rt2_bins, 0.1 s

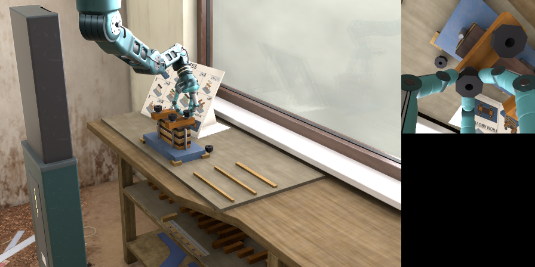R 528 270 199, 0 0 -100, -15 99 0, 30, tips 0 -23 151, 21 12 151, -19 11 152. Base. Camera -486 -1535 926, 48 80 -37, 86 -51 0

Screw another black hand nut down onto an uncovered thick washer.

0 128 128 128 128 128 125 227 128 124 129 132 130 130 122 131 130 128 128 128
